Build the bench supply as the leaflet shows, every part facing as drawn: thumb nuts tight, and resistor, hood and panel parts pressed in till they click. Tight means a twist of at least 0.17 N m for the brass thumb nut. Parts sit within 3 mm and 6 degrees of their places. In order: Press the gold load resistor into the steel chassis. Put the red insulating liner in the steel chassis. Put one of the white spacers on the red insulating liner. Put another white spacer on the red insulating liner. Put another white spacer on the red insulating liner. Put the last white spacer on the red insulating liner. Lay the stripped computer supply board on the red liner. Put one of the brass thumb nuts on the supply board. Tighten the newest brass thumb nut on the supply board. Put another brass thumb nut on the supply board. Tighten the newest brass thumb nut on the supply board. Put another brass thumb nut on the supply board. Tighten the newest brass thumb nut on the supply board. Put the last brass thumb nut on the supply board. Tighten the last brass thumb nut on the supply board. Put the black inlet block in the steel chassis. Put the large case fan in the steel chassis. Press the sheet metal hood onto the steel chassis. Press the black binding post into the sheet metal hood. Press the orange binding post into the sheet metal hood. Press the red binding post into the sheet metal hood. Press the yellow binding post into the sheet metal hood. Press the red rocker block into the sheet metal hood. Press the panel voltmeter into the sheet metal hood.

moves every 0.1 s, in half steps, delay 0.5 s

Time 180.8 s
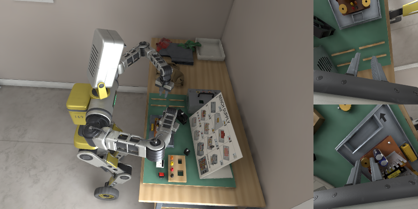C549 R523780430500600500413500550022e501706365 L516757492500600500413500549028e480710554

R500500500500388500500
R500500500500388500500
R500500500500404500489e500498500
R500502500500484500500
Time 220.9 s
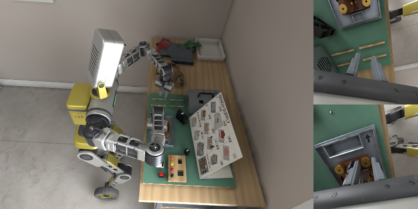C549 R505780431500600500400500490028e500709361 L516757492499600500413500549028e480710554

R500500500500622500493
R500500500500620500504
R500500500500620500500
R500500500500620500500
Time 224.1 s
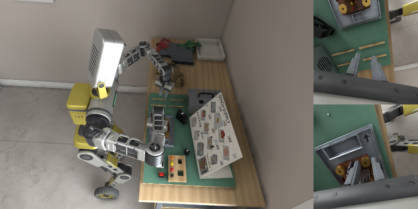C549 R505780431500600500400500494028e500709361 L516757492499600500413500549028e480710554

R500500500500620500500
R500500500500620500495
R500500500500622500500
R500500500500622500500e500498500
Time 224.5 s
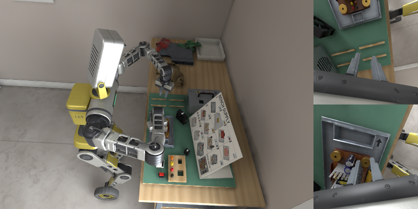C549 R505780431500600500403500476021e500708361 L516757492499600500413500549028e480710554

R500500500500604500510
R498500500500520500507
R500500500500432500500
R500500500500388500500
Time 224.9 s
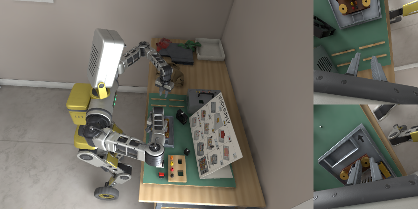C549 R505780431500600500421500561021e500709361 L516757492499600500413500549028e480710554

R500500500500380500500
R500500500500380500500e500494500
R500500500500380500500
R500500500500380500500
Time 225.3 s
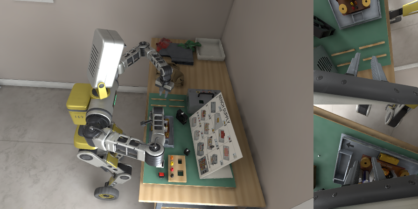C549 R505780431500600500433500574028e500709361 L516757492499600500413500549028e480710554

R500500500500396500489
R500500500500478500500
R500500500500568500500
R500500500500612500500e500496500
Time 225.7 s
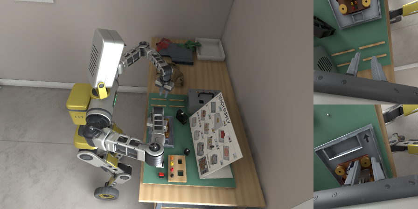C549 R505780431500600500400500495028e500709361 L516757492500600500413500549028e480710554

R500500500500620500494
R500500500500620500500
R500500500500620500500
R500500500500620500500e500498500
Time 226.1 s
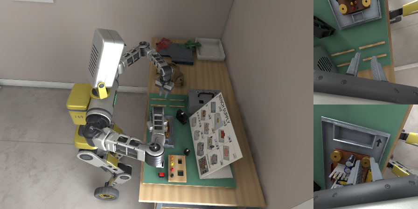C549 R505780431500600500403500476022e500709361 L516757492499600500413500549028e480710554

R500498500500606500510
R500498500500526500507
R500500500500438500500
R500500500500396500500
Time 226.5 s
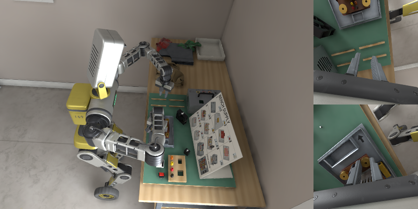C549 R505780431500600500420500560022e500709361 L516757492499600500413500549028e480710554

R500500500500390500500
R500500500500390500500e500494500
R500500500500388500500
R500500500500388500500
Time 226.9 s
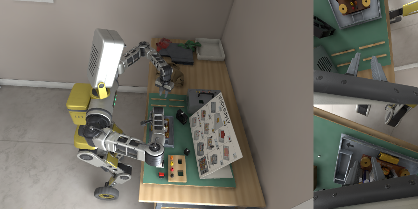C549 R505780431500600500435500576029e500709361 L516757492499600500413500549028e480710554

R500500500500396500500
R500500500500434500500
hold
hold
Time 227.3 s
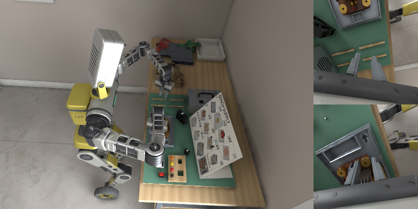C549 R505780431500600500400500504029e500709361 L516757492499600500413500549028e480710554

hold
R500500500500542500471
R500500500500584500500
R500500500500602500500e500496500
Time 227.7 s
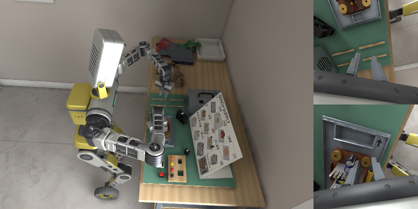C549 R505780431500600500411500455029e500709361 L516757492499600500413500549028e480710554

R500500500500602500500
R500500500500602500500
R500500500500602500500
R500500500500602500500
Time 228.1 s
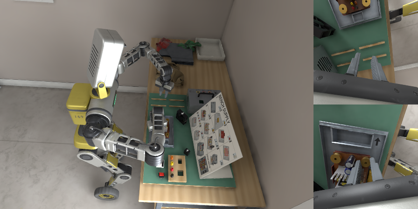C549 R505780431500600500401500484022e500709361 L516757492499600500413500549028e480710554

R500500500500598500500e500498500
R500500500500482500500
hold
hold
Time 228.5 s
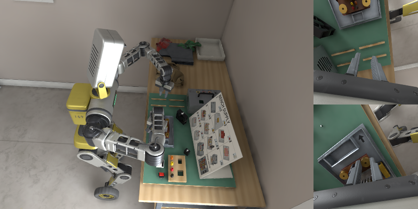C549 R505780431500600500417500556022e500709361 L516757492499600500413500549028e480710554

hold
hold
R500500500500500500510
R500500500500500500507
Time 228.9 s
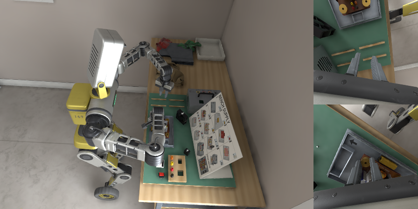C549 R505780431500600500424500565021e500709361 L516757492500600500413500549028e480710554

hold
hold
R500500500500494500500
R500500500500458500500
R500500500500418500500
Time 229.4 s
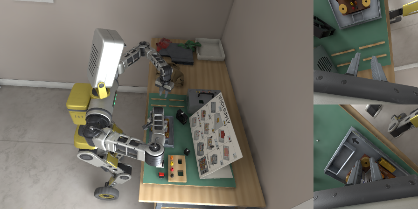C549 R505780431500600500424500565030e500709361 L516757492499600500413500549028e480710554

R500500500500400500500
R500500500500396500500
R500500500500396500500
R500500500500402500500
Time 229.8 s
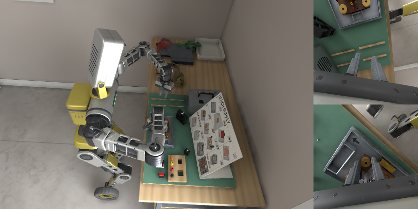C549 R505780431500600500416500554028e500709361 L516757492499600500413500549028e480710554

R500500500500438500500
hold
hold
R500500500500500500500
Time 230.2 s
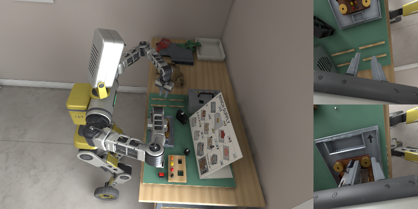C549 R505780431500600500402500482028e500709361 L516757492499600500413500549028e480710554

hold
R500500500500508500472
R500500500500542500500
R500500500500580500500e500496500
